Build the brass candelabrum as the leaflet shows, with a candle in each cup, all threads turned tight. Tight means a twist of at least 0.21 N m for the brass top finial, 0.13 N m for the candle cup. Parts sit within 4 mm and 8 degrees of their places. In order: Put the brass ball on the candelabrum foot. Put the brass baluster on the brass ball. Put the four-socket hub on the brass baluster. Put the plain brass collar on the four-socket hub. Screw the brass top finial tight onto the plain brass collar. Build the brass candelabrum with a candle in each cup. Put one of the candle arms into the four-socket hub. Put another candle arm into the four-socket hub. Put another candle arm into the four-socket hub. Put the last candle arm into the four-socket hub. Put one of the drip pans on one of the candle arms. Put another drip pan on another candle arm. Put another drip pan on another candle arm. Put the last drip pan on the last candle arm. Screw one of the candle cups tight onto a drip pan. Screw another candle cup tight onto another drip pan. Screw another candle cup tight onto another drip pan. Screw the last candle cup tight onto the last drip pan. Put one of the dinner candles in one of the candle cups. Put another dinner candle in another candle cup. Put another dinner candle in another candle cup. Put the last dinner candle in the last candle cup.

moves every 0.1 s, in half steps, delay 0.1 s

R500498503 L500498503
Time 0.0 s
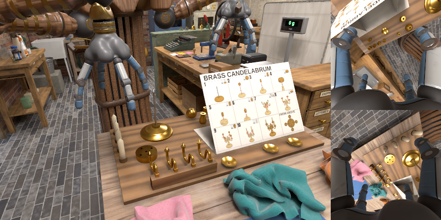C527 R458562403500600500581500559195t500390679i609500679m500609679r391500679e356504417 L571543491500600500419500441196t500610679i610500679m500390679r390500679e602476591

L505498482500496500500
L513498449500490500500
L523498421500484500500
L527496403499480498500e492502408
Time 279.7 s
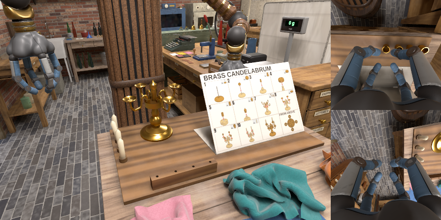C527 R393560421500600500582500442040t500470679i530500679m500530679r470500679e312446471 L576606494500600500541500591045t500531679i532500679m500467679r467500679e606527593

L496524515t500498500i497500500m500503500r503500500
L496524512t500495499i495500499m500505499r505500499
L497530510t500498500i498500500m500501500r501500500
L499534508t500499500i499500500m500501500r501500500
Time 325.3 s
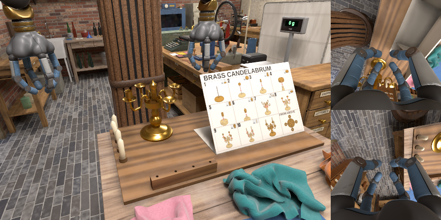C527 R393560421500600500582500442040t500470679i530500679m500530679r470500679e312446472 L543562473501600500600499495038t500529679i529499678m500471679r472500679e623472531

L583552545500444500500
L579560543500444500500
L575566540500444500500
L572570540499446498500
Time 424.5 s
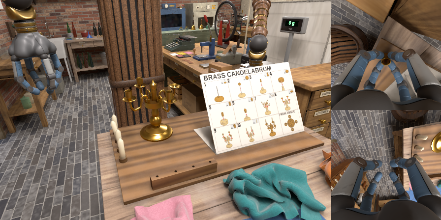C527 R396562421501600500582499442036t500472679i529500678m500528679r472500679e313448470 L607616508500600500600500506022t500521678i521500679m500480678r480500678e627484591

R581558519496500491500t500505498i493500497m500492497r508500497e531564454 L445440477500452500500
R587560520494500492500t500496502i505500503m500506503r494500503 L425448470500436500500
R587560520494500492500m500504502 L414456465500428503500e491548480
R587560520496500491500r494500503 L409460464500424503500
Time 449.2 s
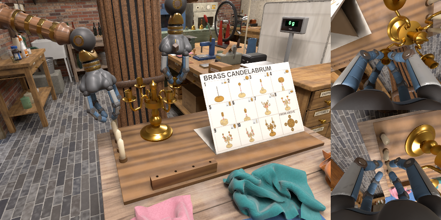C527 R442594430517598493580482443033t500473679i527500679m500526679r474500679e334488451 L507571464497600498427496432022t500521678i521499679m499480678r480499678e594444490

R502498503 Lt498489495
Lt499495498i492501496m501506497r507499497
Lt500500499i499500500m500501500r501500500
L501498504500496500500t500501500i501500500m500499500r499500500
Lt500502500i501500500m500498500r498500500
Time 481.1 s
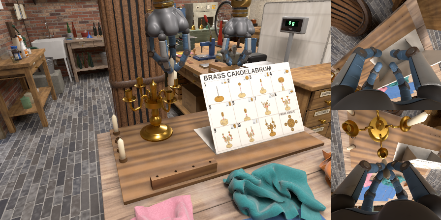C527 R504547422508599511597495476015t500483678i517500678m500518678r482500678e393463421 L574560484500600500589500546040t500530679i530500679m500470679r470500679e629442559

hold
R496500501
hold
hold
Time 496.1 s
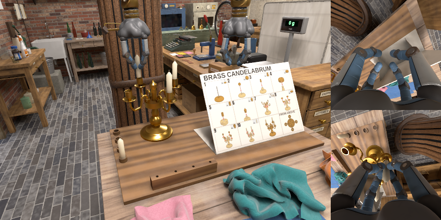C527 R468557470503600496563502578014t500484680i518500678m500518680r483500680e381455423 L574560484500600500589500546040t500530679i530500679m500470679r470500679e629442559

R498508501
R497506502
R497504502
hold
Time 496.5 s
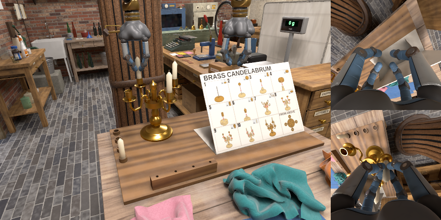C527 R469558470502600496563502578014t500484679i517500678m500518679r483500679e382457423 L574560484500600500589500546040t500530679i530500679m500470679r470500679e629442559

hold
hold
R498510501
R498520501
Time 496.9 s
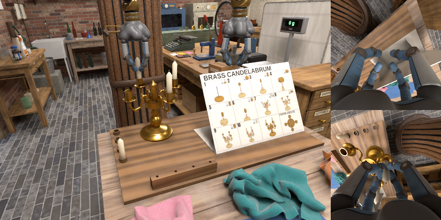C527 R469559470502600495563502578014t500484679i517500678m500518679r483500679e382457423 L574560484500600500589500546040t500530679i530500679m500470679r470500679e629442559

R497520502
R497516500
R497510500
hold
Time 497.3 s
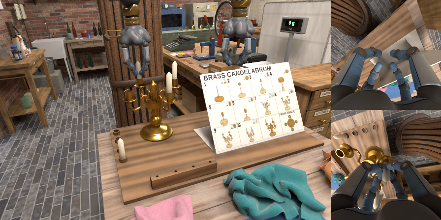C527 R469563470502600495563502578014t500484679i517500678m500518679r483500679e382460423 L574560484500600500589500546040t500530679i530500679m500470679r470500679e629442559

Rt500510495i488500493m499485492r514500493
Ri486500492m499483491r515500492
Rt500508496i489500494m500487494r512500494
Rt500503499i496500498m500495498r504500498
Rt500499500i501500500m500501500r499500500
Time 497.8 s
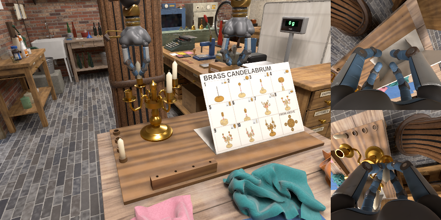C527 R469563470502600495563502578014t500484679i517500678m500518679r483500679e382460423 L574560484500600500589500546040t500530679i530500679m500470679r470500679e629442559

Rt500499500i502500500m500501500r499500500
Rt500498500i502500500m500502500r498500500
Rt500498500i502500500m500502500r498500500
Rt500493499i506500500m500506499r494500499
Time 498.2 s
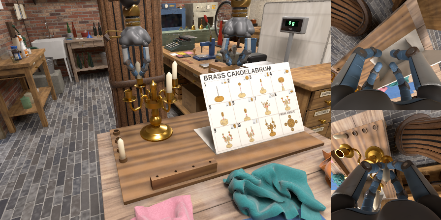C527 R469563470502600495563502578019t500482680i520500679m500521680r481500679e382460423 L574560484500600500589500546040t500530679i530500679m500470679r470500679e629442559

Rt500491499i508500500m500508499r492500499
Ri506500500m500505500r493500500
hold
Rt500499500
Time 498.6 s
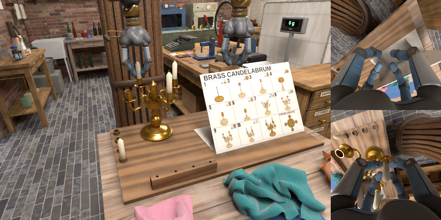C527 R469563470502600495563502578034t500473679i527500679m500527679r474500679e382460423 L574560484500600500589500546040t500530679i530500679m500470679r470500679e629442559

hold
R497498502
hold
R497494502e502488499
R497468502
R496436505
R495414506
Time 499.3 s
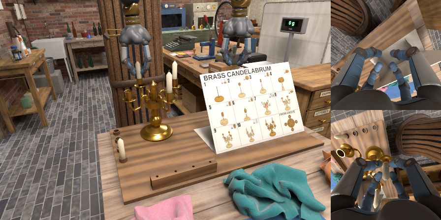C527 R469560470502600495563502578034t500473679i527500679m500527679r473500679e382457423 L574560484500600500589500546040t500530679i530500679m500470679r470500679e629442559

R493410500500502500500
R488438465502510499500e455452517
R479476429503518500500e436474520
R476502407503522500500e433496520
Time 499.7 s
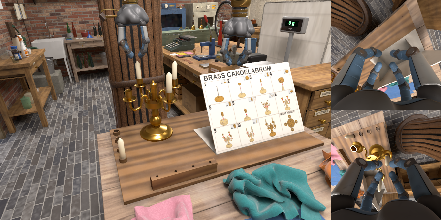C527 R468543468502600495565502576034t500473679i527500679m500527679r473500679e377445425 L574560485500600500589500546040t500530679i530500679m500470679r470500679e629442559

R476514402503524500500e444508517
R476518402503524500500e454512515
R478518403502524499500e463514514
R479518404500526500500e472512510
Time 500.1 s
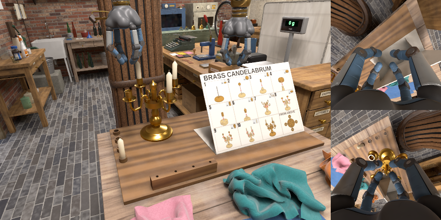C527 R463546446501600498577500563034t500473679i527500679m500527679r473500679e364446429 L574560484500600500589500546040t500530679i530500679m500470679r470500679e629442559

R478518406500526500500e479516508
R478522406501524502500e488522504
R481528406501524502500e499522498
R488542413500522500500
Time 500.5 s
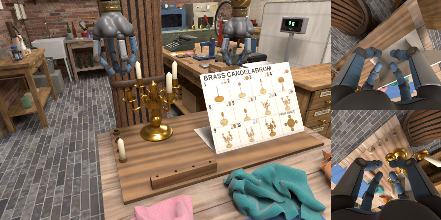C527 R458550425500600500588500547034t500473679i527500679m500527679r473500679e358449431 L574560484500600500589500546040t500530679i530500679m500470679r470500679e629442559

R495558423498516501500
R505578441498508501500
R512586455e536556485
R516592467e541558486
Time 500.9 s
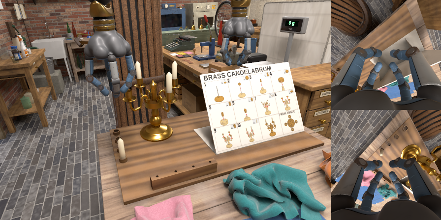C527 R457563408500600502593500536034t500473679i527500679m500527679r473500679e361459430 L574560484500600500589500546040t500530679i530500679m500470679r470500679e629442559

R516592474e541562489
R513594484e534560493
R509590491e528560498
R503566498e522546500
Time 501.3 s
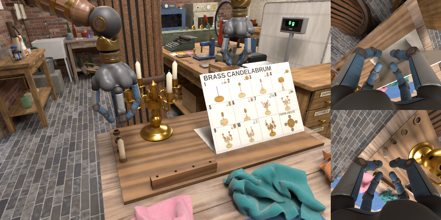C527 R460584401499600501593500536034t500473679i527500679m500527679r473500679e369471427 L574560484500600500589500546040t500530679i530500679m500470679r470500679e629442559

R501542502e513530501
R498520504
hold
R500498503
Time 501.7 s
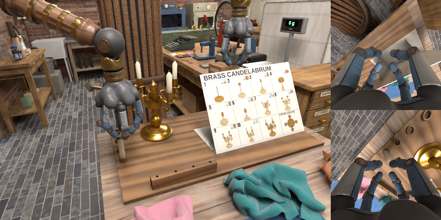C527 R461594400499600501593500536034t500473679i527500679m500527679r473500679e371478428 L574560484500600500589500546040t500530679i530500679m500470679r470500679e629442559

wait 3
R500498503
hold
R500498503
hold
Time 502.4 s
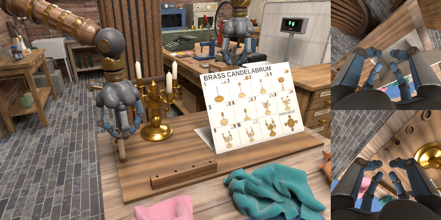C527 R461594400500600500593500536034t500473679i527500679m500527679r473500679e371478428 L574560484500600500589500546040t500530679i530500679m500470679r470500679e629442559

hold
hold
R489520505
R480542509
R478552510
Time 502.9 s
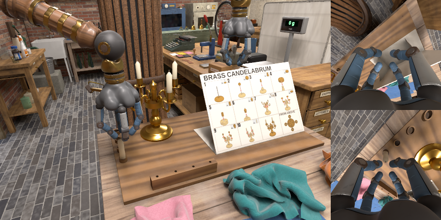C527 R460598401500600500593500536034t500473679i527500679m500527679r473500679e371479428 L574560484500600500589500546040t500530679i530500679m500470679r470500679e629442559

R480552509e500530507
R486548508e508528504
R492542503e510526503
R497534502e510522503
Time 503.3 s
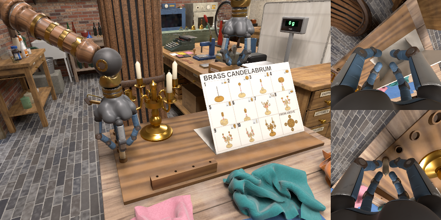C527 R457609402500600501593500536034t500473679i527500679m500527679r473500679e370485429 L574560484500600500589500546040t500530679i530500679m500470679r470500679e629442559

R498524501
R500512503
hold
hold
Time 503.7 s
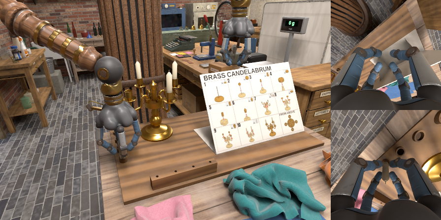C527 R457614402500600500593500536034t500473679i527500679m500527679r473500679e372489430 L574560484500600500589500546040t500530679i530500679m500470679r470500679e629442559

Rt500503500i498500500m500496500r503500500
Rt500505500i495500500m500494500r505500500
Rt500505500m500494499r505500500
Rt500505500i495500500m500493499r506500500
Rt500505500i495500500m500494500r506500500
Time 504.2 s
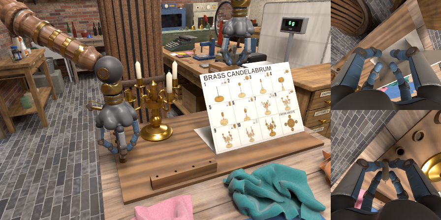C527 R457613402500600500593500536025t500477679i524500679m500522679r477500679e372489430 L574560484500600500589500546040t500530679i530500679m500470679r470500679e629442559

Rt500505500i495500500r506500500
Rt500505500i495500500m500495500r506500500
Rt500500499i495500500m499499499r501500499
Rt500503499i498500499m499496498r504500498
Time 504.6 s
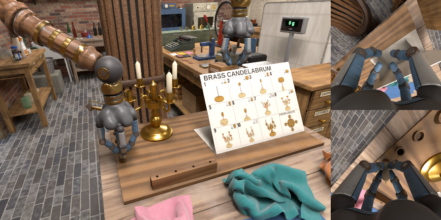C527 R457613402500600500593500536017t500481680i519500679m501518680r482500680e372489430 L574560484500600500589500546040t500530679i530500679m500470679r470500679e629442559

Rt500507497i493500496m499491495r509500495
Rt500511495i489500493m500486493r515500492
Rt500509495i490500494m500487493r513500493
hold
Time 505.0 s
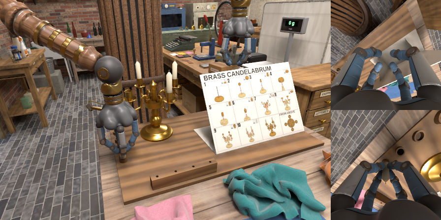C527 R457613402500600500593500536015t500483680i517500679m500517679r482500679e372489430 L574560484500600500589500546040t500530679i530500679m500470679r470500679e629442559

hold
Rr512500494
R498482501
R498450501
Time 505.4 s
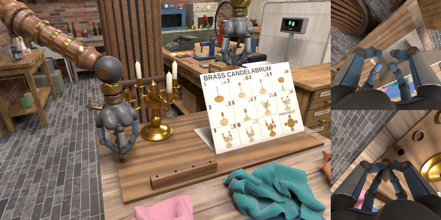C527 R457613402500600500593500536014t500483679i517500678m500517679r483500679e372489430 L574560484500600500589500546040t500530679i530500679m500470679r470500679e629442559

R498422504499504498500
R499406508500512497500e479448495
R501398516502518499500t500509495i488499494m500486492r514500492e484444494
R506392523502524499500t500510495i487499493m500484492r516500492e483446497
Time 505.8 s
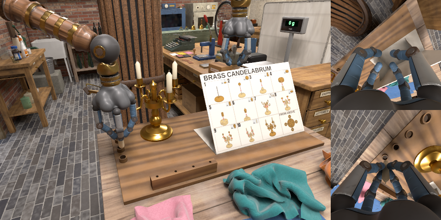C527 R457596403501600500595499531014t500483679i517500678m500517679r483500679e367480429 L574560484500600500589500546040t500530679i530500679m500470679r470500679e629442559

R507394531503526498500t500511494i486499492m500483491r517500491e484446499
R509398540504526499500e487450499
R513400550504528499500m500484491e488456501
R515404556503528498500e491458501
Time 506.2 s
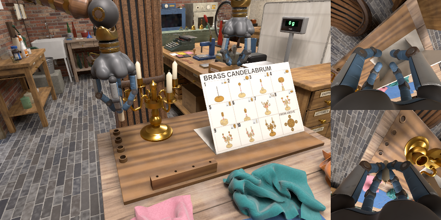C527 R459573411502600501599498511014t500483679i517500678m500517679r483500679e362468430 L574560484500600500589500546040t500530679i530500679m500470679r470500679e629442559

R515408560503528498500e497454500
R516410562504526499500e502456499 Le500504497
R515428556504522499500e506468498
R512462548504516499500
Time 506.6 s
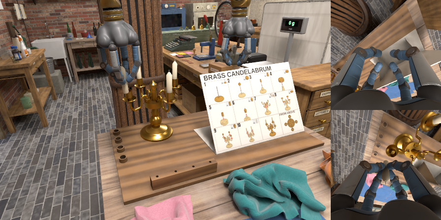C527 R463553423503600502600497491014t500483679i517500678m500517679r483500679e360457430 L574560484500600500589500546040t500530679i530500679m500470679r470500679e629442559

R507486531503510498500
R503498515502504499500
hold
hold
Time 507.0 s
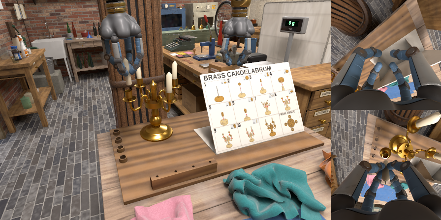C527 R465550429504600502599497485014t500483679i517500678m500517679r483500679e360455430 L574560484500600500589500546040t500530679i530500679m500470679r470500679e629442559

hold
hold
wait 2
R491512511501500502500
R482526520502500503500
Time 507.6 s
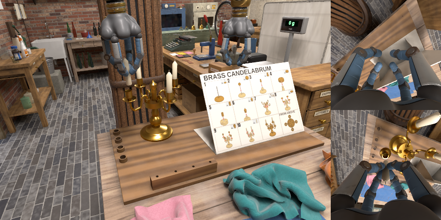C527 R465551429504600503599497485014t500483679i517500678m500517679r483500679e361455430 L574560484500600500589500546040t500530679i530500679m500470679r470500679e629442559

R485528518
R491522509
R496516505
R500510503
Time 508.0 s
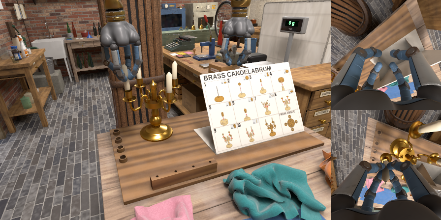C527 R462556432502600504599498485014t500483679i517500678m500517679r483500679e360459430 L574560484500600500589500546040t500530679i530500679m500470679r470500679e629442559

R500508503
R498506501
hold
R497500502
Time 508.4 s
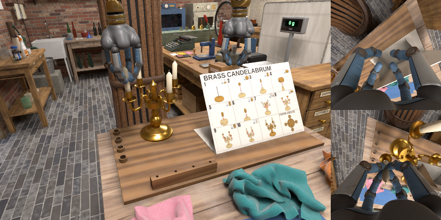C527 R463558432502600504599498485014t500483679i517500678m500517679r483500679e360460430 L574560484500600500589500546040t500530679i530500679m500470679r470500679e629442559

hold
hold
R498510501e508502497
R500520503
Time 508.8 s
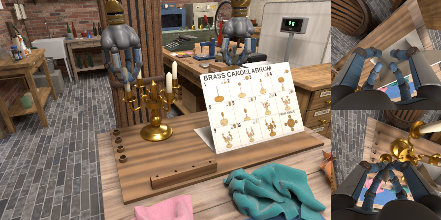C527 R463559432502600504599498485014t500483679i517500678m500517679r483500679e360460430 L574560484500600500589500546040t500530679i530500679m500470679r470500679e629442559

R500522503
R500518503
hold
hold
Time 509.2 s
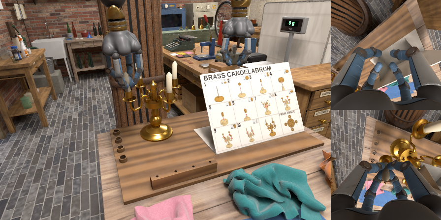C527 R463563432502600504599498485014t500483679i517500678m500516679r483500679e361462430 L574560484500600500589500546040t500530679i530500679m500470679r470500679e629442559

R497500502
hold
Rt500509496i490500495m500488494r512501494
Rt500503498i497500498m500496498r504500498
Rt500499500i501500500m500501500r499500500
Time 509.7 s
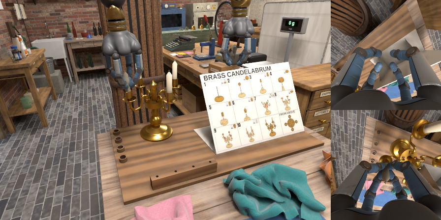C527 R463563432502600504599498485015t500482679i518500679m500517679r483500679e361463430 L574560484500600500589500546040t500530679i530500679m500470679r470500679e629442559

Rt500499500i501500500m500501500r499500500
Rt500498500i502500500m500502500r498500500
Rt500498500i502500500m500502500r498500500
Rt500494499i506500499m500507499r494500499
Rt500491499i510500500m500510499r490500499
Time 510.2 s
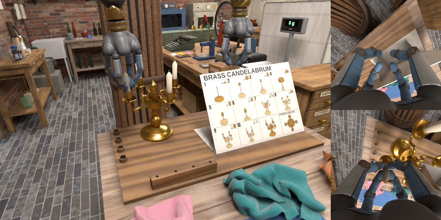C527 R463563432502600504599498485020t500479679i520500679m500519679r480500680e361463430 L574560484500600500589500546040t500530679i530500679m500470679r470500679e629442559

Ri508500501
Ri505500501r494500500
hold
hold
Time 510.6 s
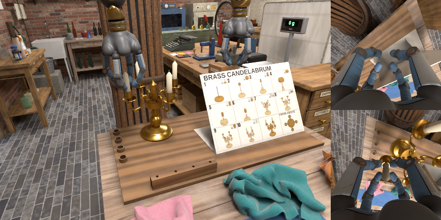C527 R463563432502600504599498485038t500471678i528500679m500529679r471500679e361463430 L574560484500600500589500546040t500530679i530500679m500470679r470500679e629442559

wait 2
R498492501
R498466501
R496438501e496462501 Le499502496
R494416499e495446503
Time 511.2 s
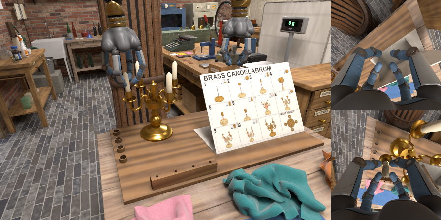C527 R463558432502600504599498485038t500471678i528500679m500529679r471500679e361461430 L574560484500600500589500546040t500530679i530500679m500470679r470500679e629442559

R490406497e489442508
R465420488
R435444477500500497500
R412466469
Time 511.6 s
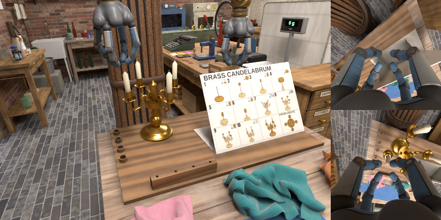C527 R458540430503600503599498485038t500471678i528500679m500529679r471500679e356449433 L574560484500600500589500546040t500530679i530500679m500470679r470500679e629442559

R402478468502502496500e416488554
R401482467502502496500e416490559
R404482467500500497500e422496560
R407482468500500497500e434496559
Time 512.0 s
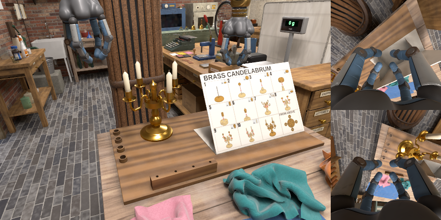C527 R437535422506600504599495484038t500471678i528500679m500529679r471500679e336446445 L574560484500600500589500546040t500530679i530500679m500470679r470500679e629441559

R407482468500500497500e441494559
R409482468500500497500
R414482472
R436488482
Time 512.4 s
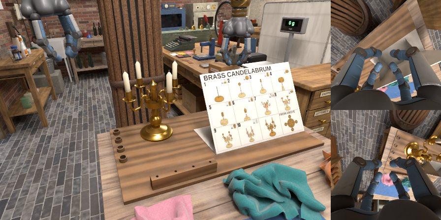C527 R417531415509599505598492485038t500471678i528500679m500529679r471500679e321445460 L574560484500600500589500546040t500530679i530500679m500470679r470500679e629442559

R459492487499502498500e487496519
R484496494e498498504
hold
hold
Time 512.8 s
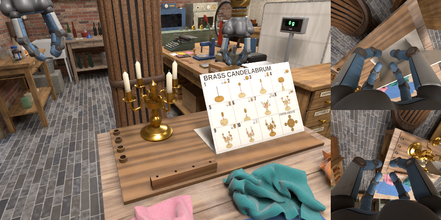C527 R410530412510599505598491484038t500471678i528500679m500529679r471500679e316445466 L574560484500600500589500546040t500530679i530500679m500470679r470500679e629441559

hold
hold
hold
hold
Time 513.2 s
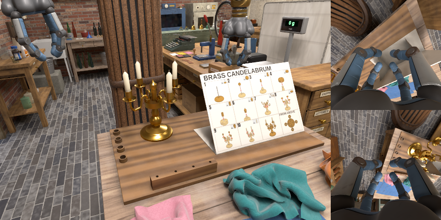C527 R410530412510599504598491484038t500471678i528500679m500529679r471500679e316445466 L574560484500600500589500546040t500530679i530500679m500470679r470500679e629441559

hold
hold
hold
hold
